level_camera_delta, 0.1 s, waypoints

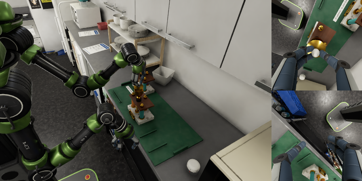R -54 712 459, 0 100 1, -99 0 11, 59, tips 0 -38 146, 12 38 147, -12 38 147. L 17 576 800, 1 100 -1, 66 0 76, 12, tips 0 14 145, 12 -16 146, -12 -14 146. Base. Camera 1856, 0 62 78, 100 1 0

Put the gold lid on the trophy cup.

R500501498498499500499t500501500i500499500m500500500 L499500501500500500489t500492497i500509497m500507498 B500500500
